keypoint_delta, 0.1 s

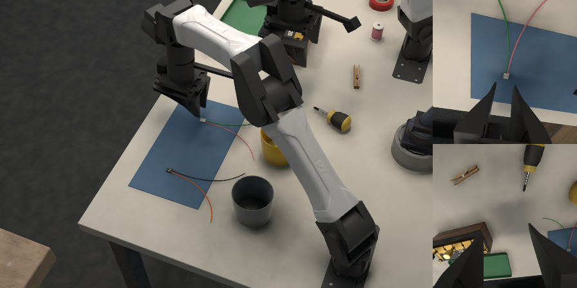R 156 867 928, 2 100 2, -40 3 -92, 75. L -84 946 844, -8 100 3, -40 -1 -92, 28. Camera 1787, -4 79 62, 100 5 0

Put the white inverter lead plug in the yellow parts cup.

R500500500500500500500500500 L501517500502500497500501497
